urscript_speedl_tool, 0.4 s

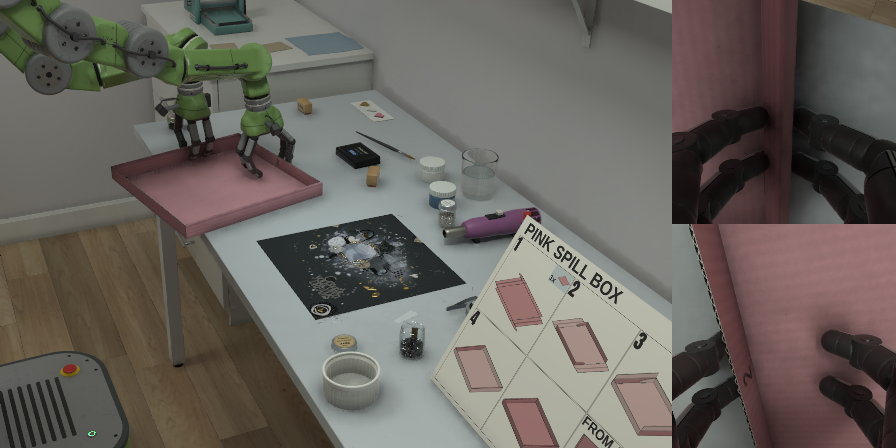R -146 882 1915, 12 99 7, -86 14 -49, 58, tips 19 -41 147, 18 33 145, -18 33 145, -18 -39 146. L -328 884 1997, 0 100 0, -60 0 80, 13, tips 18 11 146, 18 -18 145, -18 -18 146, -18 11 146. Base. Camera 1651, 1 48 88, 100 -1 0

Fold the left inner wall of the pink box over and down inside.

speedl(in_tool([0.000, 0.000, 0.000, 0.00, 0.00, 0.00]), a=5) # right
rq_move(128) # right
set_thumb([0.000, 0.000, 0.000]) # right
set_index([0.000, 0.000, 0.000]) # right
set_middle([0.000, 0.000, 0.000]) # right
set_ring([0.000, 0.000, 0.000]) # right
speedl(in_tool([0.000, 0.000, 0.000, 0.00, 0.00, 0.00]), a=5) # left
rq_move(255) # left
set_thumb([0.000, -0.011, -0.005]) # left
set_index([0.000, 0.016, -0.006]) # left
set_middle([0.000, 0.017, -0.006]) # left
set_ring([0.000, -0.017, -0.007]) # left
set_base([0.000, 0.000, 0.000])
